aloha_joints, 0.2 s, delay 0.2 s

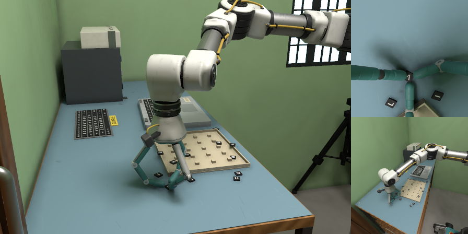R joints 104 7 -111 73 104 -74 133, 675 45 -19, -1 0 -100, 35 -94 0, 13, tips 0 -12 166, 12 7 167, -12 7 167. Torso joints 283. Base. Camera 796 733 415, -19 -93 -33, -98 20 0
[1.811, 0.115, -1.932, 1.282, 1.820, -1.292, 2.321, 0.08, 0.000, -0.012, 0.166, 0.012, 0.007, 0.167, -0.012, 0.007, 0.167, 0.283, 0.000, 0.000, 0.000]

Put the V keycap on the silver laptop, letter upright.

[1.837, 0.147, -1.922, 1.327, 1.818, -1.304, 2.286, 0.00, 0.000, -0.010, 0.165, 0.008, 0.005, 0.164, -0.008, 0.005, 0.165, 0.283, 0.000, 0.000, 0.000]
